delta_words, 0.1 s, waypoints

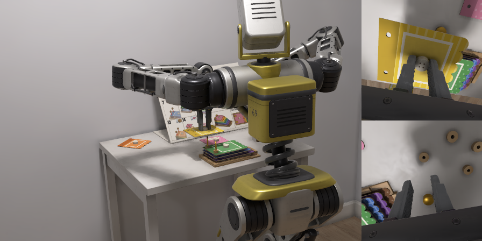R 277 584 1813, 0 100 0, 94 0 35, 29. L 59 537 1702, -1 100 0, 91 1 42, 20. Base. Camera 653, -2 29 96, 100 5 0

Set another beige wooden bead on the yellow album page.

R right 40 down 15 away 27 tipaway 0 L right 47 near 6 cw 1 close 20 B501500500
